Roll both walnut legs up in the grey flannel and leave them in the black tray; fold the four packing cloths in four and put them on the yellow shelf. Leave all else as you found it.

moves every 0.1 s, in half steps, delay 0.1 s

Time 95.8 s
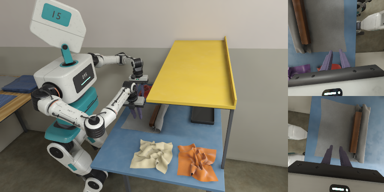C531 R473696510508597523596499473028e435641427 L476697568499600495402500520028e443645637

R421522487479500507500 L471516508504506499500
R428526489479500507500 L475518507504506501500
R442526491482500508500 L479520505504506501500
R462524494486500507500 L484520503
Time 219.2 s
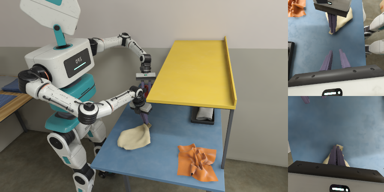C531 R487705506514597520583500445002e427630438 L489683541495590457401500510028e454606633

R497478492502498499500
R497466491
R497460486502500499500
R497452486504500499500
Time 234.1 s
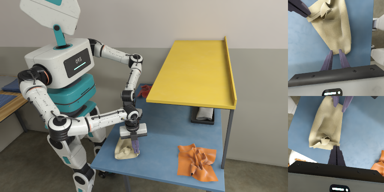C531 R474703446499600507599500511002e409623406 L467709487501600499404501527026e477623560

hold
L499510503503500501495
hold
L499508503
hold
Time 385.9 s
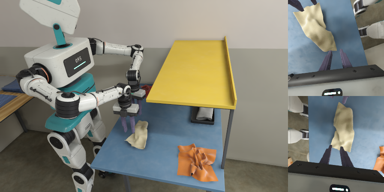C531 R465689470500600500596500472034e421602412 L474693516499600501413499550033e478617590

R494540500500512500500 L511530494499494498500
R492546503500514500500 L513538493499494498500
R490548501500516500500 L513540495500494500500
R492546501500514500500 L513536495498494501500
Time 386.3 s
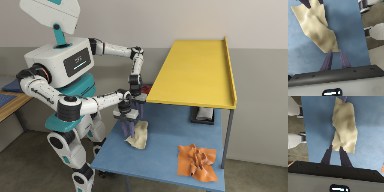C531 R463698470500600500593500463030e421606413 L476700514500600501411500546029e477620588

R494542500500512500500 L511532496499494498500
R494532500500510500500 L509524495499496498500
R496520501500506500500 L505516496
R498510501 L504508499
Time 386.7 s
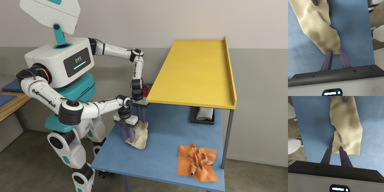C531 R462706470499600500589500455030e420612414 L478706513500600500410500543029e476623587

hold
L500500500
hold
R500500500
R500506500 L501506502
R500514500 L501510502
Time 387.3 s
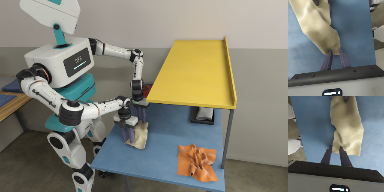C531 R462707470499600500589501455030e420613414 L479707513500600500410500543029e476623587

R500516500 L500510500
R498516501 L500508500
R498514501500500500500 L500508500
R498512501 L502506499
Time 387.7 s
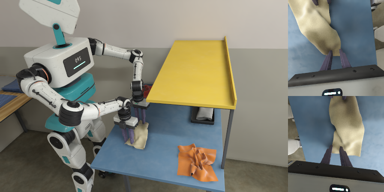C531 R462709470500600499589499454030e420613415 L478709514500600500410500543029e476624587

R498510501
L502508499
R498508501
R498508501501500502495 L501506502500498500495
hold
L503508501500500500500
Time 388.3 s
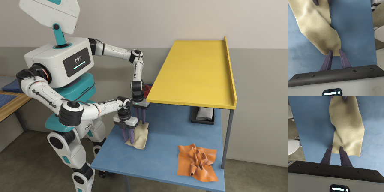C531 R462709470501600499589499454030e420613415 L478709513500600500410500543029e476624587

hold
hold
R496510501
R498510501501500504496 L501508502500500500496
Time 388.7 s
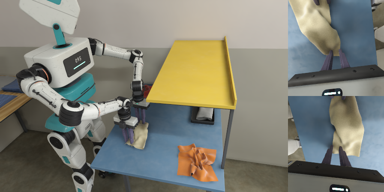C531 R462709470501600499589499454025e420613415 L479709513500600500410500543025e476624587

hold
R496510501503500501495 L501508502500500500495
hold
R494510502501500502495 L501508502502500499495
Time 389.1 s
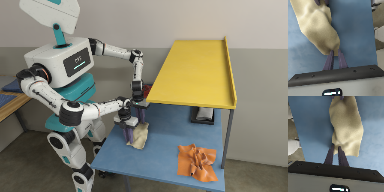C531 R462709470501600499589499454017e420613415 L479709513500600499410501543017e476624587

hold
R496512499501498504494 L501508502501500502494
R496512499501498504494 L501508502501500502494
R496512499501500502495 L501508502500498500495
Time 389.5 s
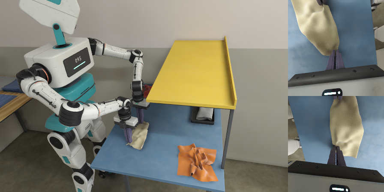C531 R462709470500600500589500455004e420614415 L478709513500600500410500543004e476624587

L501510502
R496510499
hold
hold
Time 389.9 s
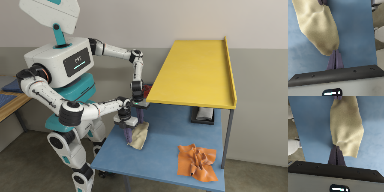C531 R462709470501600500589499454003e420614414 L478709513500600499410501543000e476624587

R496512499 L501508502
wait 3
R496510499
hold
hold
L502502499
L501500502
L501496502
L501488502500500500540
L502482499
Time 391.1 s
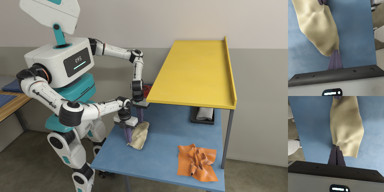C531 R462709470500600500589499454003e420614414 L478708514500600500410500543000e476624587

L501482497
L501482497
L502484499
L502484499
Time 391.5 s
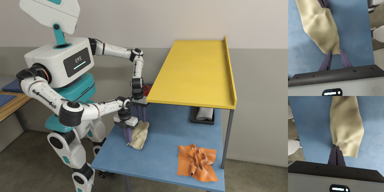C531 R462709470500600500589500454003e420614414 L479704514500600500410501543040e476623587

L502486499
L502490499
L502494499
L502496499
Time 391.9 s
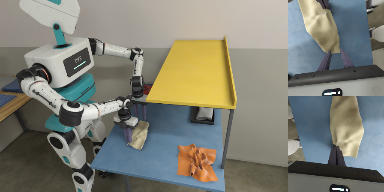C531 R462709470501600500589499454003e420614414 L479701514500600500410500543040e477621588

hold
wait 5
L502502499
hold
hold
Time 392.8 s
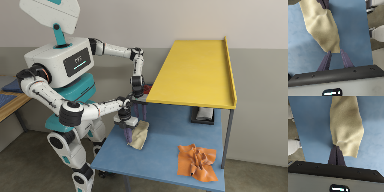C531 R462709470501600500589499454003e420614414 L479701514500600500410500543040e477621588

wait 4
L502506499500500500497
L504510499
L504514499500498500500
L506518498
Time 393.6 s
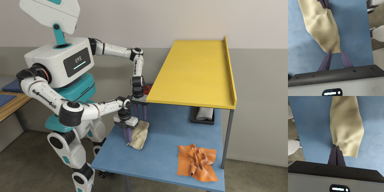C531 R462709470501600500589499454003e420614414 L480702513500600500410500543037e477622588

L508520497501496502500
L506518498
L504514499500498500500
L504510499
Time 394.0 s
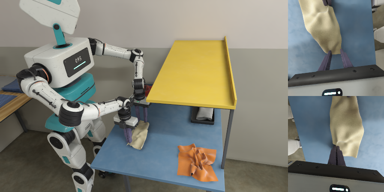C531 R462709470501600500589499454003e420614414 L481706513499600500409499541037e476623586

hold
L502502499
hold
hold
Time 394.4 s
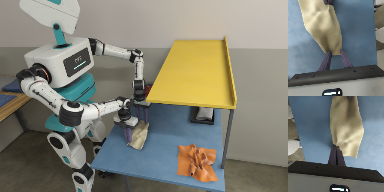C531 R462709470501600500589499454003e420614414 L481707513500600500408500540037e476624586

L502504499
L503512501
L503516501
L500516500
L500516500
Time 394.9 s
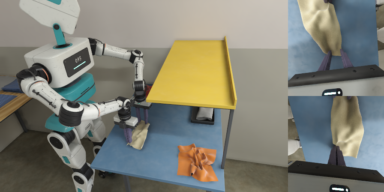C531 R462709470501600500589499454003e420614414 L481709513500600500408500540037e476625586

L499514503
L499510503
hold
hold
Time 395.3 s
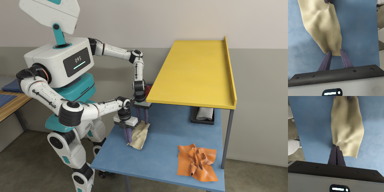C531 R462709470501600500589499454003e420614414 L482709513501600499408501540037e476625586

L499508503
L499508503503500501497
hold
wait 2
L497510503503500503495
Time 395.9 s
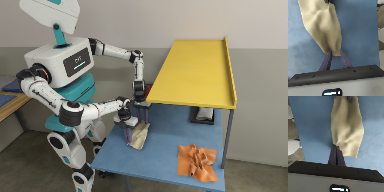C531 R462709470501600500589499454003e420614414 L482709513501600499408501540034e476625586

L497508503
L497508503
L497508503501500502500
L497508503501500502496
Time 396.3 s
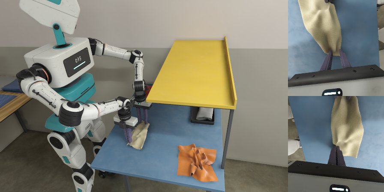C531 R462709470501600500589499454003e420614414 L482709513501600500408501540029e476625586

hold
L497510503
L497510503503500501497
L497508503503500501495
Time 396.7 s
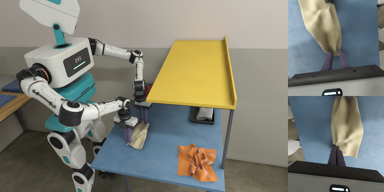C531 R462709470501600500589499454003e420614414 L482709513501600499408501540025e476625586

hold
hold
hold
L497510503501500504495
hold
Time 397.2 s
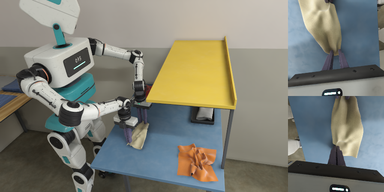C531 R462709470501600500589499454003e420614414 L482709513501600499408501540016e476625586

hold
L495510504503500501500
L495508504503500501496
hold
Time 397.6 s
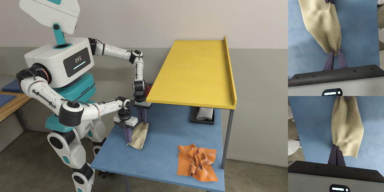C531 R462709470501600500589499454003e420614414 L482709513501600499408501540012e476625586

L497510503
hold
L497510503503500501494
L497510503503500501494
L497510503503500503495
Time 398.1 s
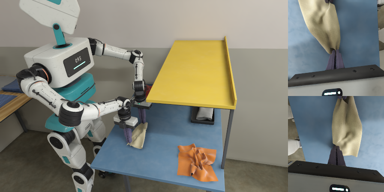C531 R462709470501600500589499454003e420614414 L482709513501600499408501540004e476625586

hold
hold
L495510504501500502500
L495508504
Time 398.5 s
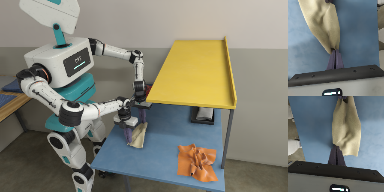C531 R462709470501600500589499454003e420614414 L482709513501600500408501540002e476625586

hold
L497510503
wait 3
R497508499
R497504499 L497508503
R497500499 L497506503
R497498499 L497502503
R498492501 L497496503
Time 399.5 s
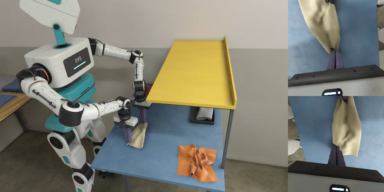C531 R462708470500600500589500454003e420613414 L482709513501600500408501540002e476625586

R500484500 L499486503
R502470499499496498500 L499472504500498500500
R504458501501492497500 L500458506497498499500
R504444501501492497500 L501442510497498499500
